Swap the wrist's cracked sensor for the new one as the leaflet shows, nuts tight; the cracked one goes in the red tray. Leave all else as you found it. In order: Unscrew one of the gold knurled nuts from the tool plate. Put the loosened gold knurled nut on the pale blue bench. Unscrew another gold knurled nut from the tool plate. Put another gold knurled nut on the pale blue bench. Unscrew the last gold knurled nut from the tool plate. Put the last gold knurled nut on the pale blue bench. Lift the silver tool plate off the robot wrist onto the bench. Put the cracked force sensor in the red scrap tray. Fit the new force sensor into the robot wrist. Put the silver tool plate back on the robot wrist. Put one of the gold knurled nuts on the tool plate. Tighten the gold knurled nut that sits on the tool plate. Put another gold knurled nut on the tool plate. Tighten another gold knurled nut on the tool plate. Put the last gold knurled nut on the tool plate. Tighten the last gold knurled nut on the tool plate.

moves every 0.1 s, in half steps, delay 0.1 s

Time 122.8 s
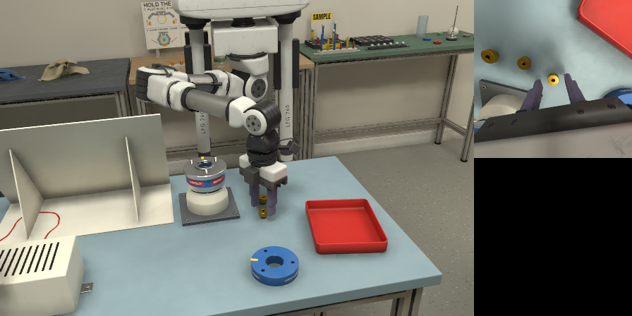C526 R511635459500600500562500422058e445573519

R497416502500536500540
R486408504500544500531
R472412511500548500500e493466526
R451428520500548500500e475488535
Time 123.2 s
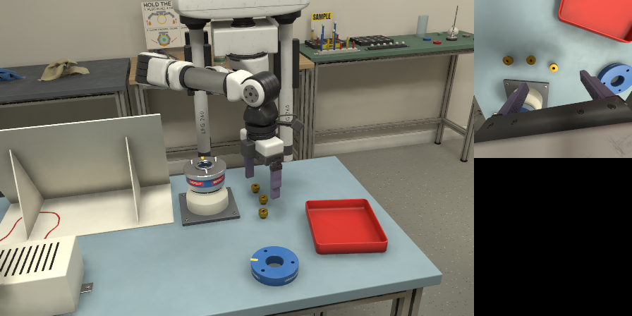C526 R509617460500600500538500408110e445564524

R432450527500546500500e463492550
R416472533501544502500
R410486534501538502500
R413496535502534499500
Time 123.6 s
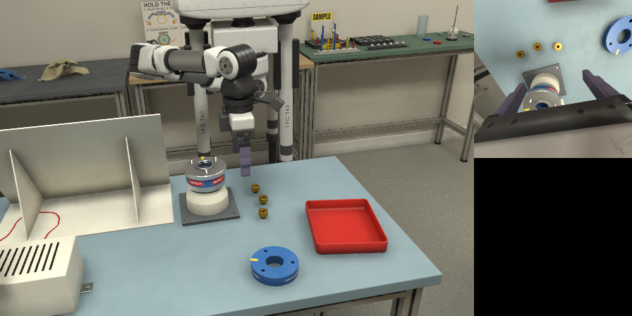C526 R492607467500600500503500400110e436562536

R416502533502532499500
R434510526500524500500
R457520518501516502500
R479526509501508502500
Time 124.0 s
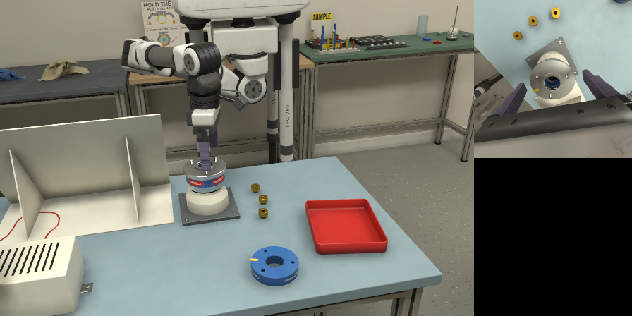C526 R479608473500600500486500401110e430564548

R492528503
R500528500
R500526500
R500518500
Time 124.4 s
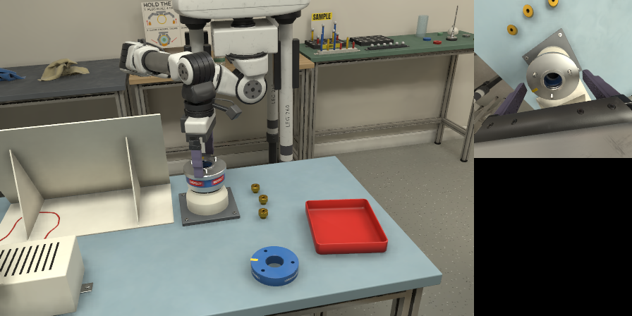C526 R477614473500600500484500401110e429566548

hold
hold
hold
R500498500500500500480
hold
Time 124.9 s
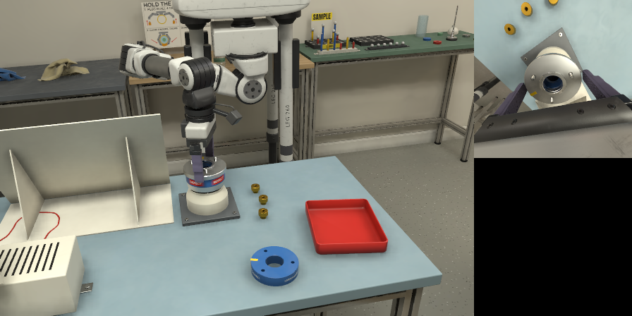C526 R477616473500600500484500401110e429567548

R500500500
hold
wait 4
R500488500
R500474500
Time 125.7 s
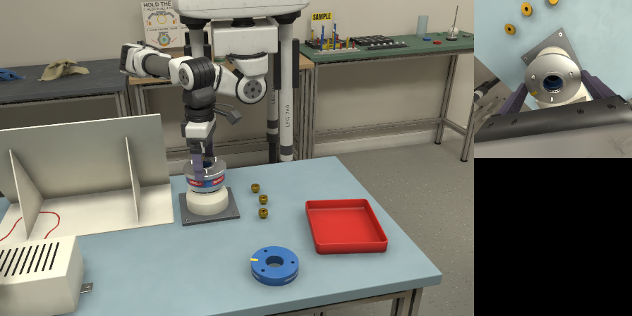C526 R477616474500600500484500401103e429566548

R500464500
R502460499
R508450502
R520444506
